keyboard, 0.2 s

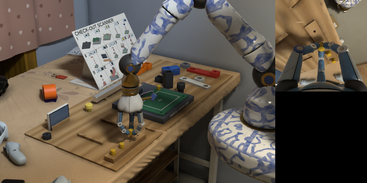R -30 760 1316, 0 100 0, -9 0 -100, 11, tips 0 -13 146, 12 7 146, -11 7 146. Base. Camera 829, 0 42 91, 100 1 0

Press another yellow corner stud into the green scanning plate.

> d19 r24 w30 e5 x11
